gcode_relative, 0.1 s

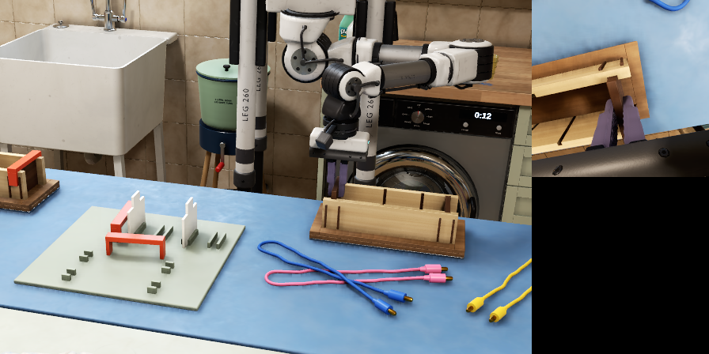R 553 81 88, 0 0 -100, -13 -99 0, 9. Base. Camera 1984 64 721, -92 -8 -39, -10 99 2

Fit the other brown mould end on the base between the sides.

G91 G1 X0.0 Y0.0 Z-2.0 A0.0 B0.0 C0.0 S0.0
